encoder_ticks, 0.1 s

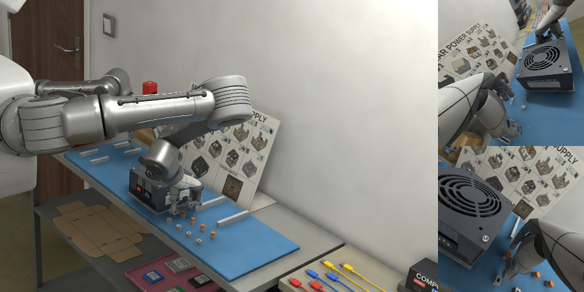R joints 91 46 -111 112 -141 59 -69, 563 -135 35, 0 0 -100, 100 -1 0, 11, tips 17 32 122, 18 70 124, 7 47 81, -11 44 71. L joints 42 49 -43 113 61 -65 8, 635 165 107, 0 0 -100, -63 78 0, 62, tips 12 -12 134, 25 -90 135, 6 -90 135, -11 -90 131. Torso joints 780. Base. Camera -435 -1270 922, 64 65 -41, 74 -67 9
3080,2568,779,3328,446,2717,1263,11,17,32,122,18,70,124,7,47,81,-11,44,71,2521,2609,1560,3328,2737,1306,2140,62,12,-12,134,25,-90,135,6,-90,135,-11,-90,131,780,0,0,2048

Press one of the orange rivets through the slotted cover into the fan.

3073,2564,780,3325,438,2719,1268,10,16,32,122,17,70,124,7,47,80,-11,44,70,2521,2610,1560,3329,2737,1306,2140,61,12,-12,134,25,-89,136,6,-90,135,-11,-90,131,780,0,0,2048
